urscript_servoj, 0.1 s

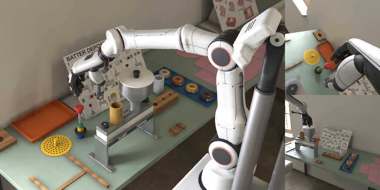R joints -4 4 106 1 41 -37, 639 78 266, 0 -7 -100, 93 36 -3, 66, tips 21 23 176, 30 110 178, 5 110 178, -18 111 173, -39 113 155. Torso joints 494. Base. Camera -333 1040 1276, 48 -65 -60, -79 -61 3
servoj([-0.0614, 0.0680, 1.8500, 0.0240, 0.7236, -0.6474])
rq_move(132)
set_thumb([0.021, 0.023, 0.176])
set_index([0.030, 0.110, 0.178])
set_middle([0.005, 0.110, 0.178])
set_ring([-0.018, 0.111, 0.173])
set_little([-0.039, 0.113, 0.155])
set_torso([0.494])
set_base([0.000, 0.000, 0.0000])

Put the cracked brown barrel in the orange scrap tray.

servoj([-0.0832, -0.0492, 1.9098, -0.0774, 0.8123, -0.6128])
rq_move(131)
set_middle([0.005, 0.111, 0.178])
